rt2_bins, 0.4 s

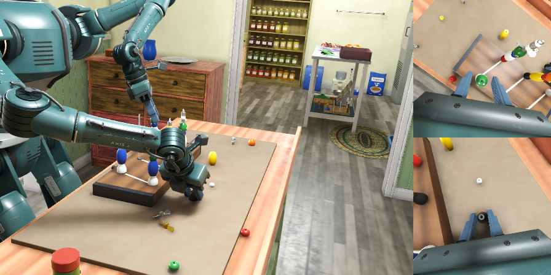R 598 -112 28, 10 57 -82, 99 -17 0, 25. L 389 110 148, 38 17 -91, 41 -91 0, 43. Base. Camera 873 -1000 508, -26 91 -33, 95 29 6

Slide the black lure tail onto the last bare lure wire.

0 128 127 140 128 128 128 255 129 128 140 126 126 122 155 128 128 128
